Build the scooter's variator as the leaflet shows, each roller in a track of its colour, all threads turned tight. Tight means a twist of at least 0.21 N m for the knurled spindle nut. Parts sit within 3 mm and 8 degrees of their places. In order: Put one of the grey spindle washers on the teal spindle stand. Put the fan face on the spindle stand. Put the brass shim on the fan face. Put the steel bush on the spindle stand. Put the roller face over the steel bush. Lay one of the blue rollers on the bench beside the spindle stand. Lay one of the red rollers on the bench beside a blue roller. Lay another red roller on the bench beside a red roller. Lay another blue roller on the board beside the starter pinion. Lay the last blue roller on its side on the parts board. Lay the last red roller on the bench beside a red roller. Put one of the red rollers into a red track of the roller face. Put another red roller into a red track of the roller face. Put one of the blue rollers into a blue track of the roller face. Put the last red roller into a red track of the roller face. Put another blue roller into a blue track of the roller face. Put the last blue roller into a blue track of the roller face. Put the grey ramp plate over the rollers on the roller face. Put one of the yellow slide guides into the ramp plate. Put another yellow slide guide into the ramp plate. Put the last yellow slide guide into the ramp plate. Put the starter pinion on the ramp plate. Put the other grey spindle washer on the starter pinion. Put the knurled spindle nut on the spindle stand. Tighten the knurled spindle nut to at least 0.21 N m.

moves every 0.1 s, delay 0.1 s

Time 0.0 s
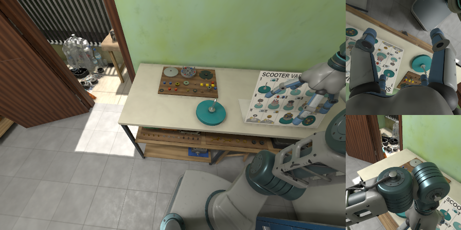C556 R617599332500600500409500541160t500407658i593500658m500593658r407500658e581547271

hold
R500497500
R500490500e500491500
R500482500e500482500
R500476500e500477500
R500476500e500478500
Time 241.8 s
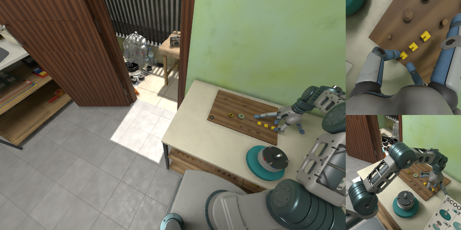C556 R655675348500600500543500590030t500476658i624500638m500525657r376500638e621576295

R500512500
R500510500
R500507500
hold
hold
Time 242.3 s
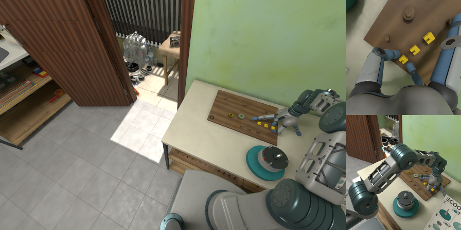C556 R655679348500600500543500590030t500476658i624500638m500525657r376500638e621578296

hold
Rt500506500m500496500
hold
Rt500506499m500496500
Rt500506499m500495500
Rt500505500
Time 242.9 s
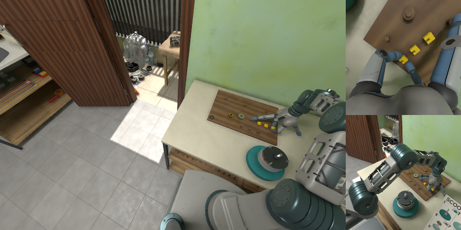C556 R655679348500600500543500590018t500483657i624500638m500520657r376500638e621578296

Rt500504500m500495500
Rt500501499i499500501m500497498
R500501500i497500503m500497498r502500502
Ri495500504r503500503
Rm500498499
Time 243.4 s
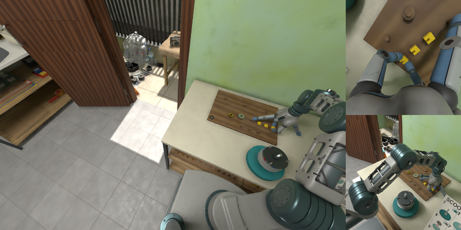C556 R655679348500600500543500590015t500484657i622500640m500518657r377500639e621578296

hold
Ri498500502r501500501
hold
hold
R500493500
R499486497
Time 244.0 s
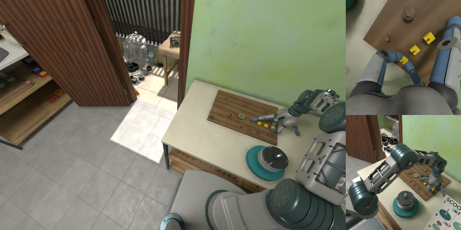C556 R655679348500600500543500590015t500484657i618500643m500519657r379500641e621578295

R494479484500504500500
R490476468500509500500
R486474455500513500500
R484475448499515500500
R483475446499515501500
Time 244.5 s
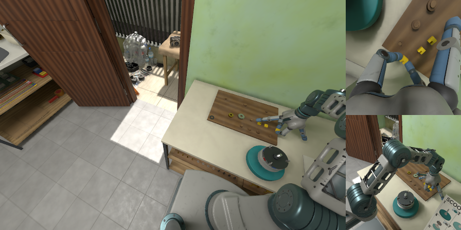C556 R650666331501600500557499582015t500484657i618500644m500519657r379500641e615564279

R483474445499516501500
R483474445500516501500
R483475446499515501500e478481448
R484477451499514501500
R486480456499513501500
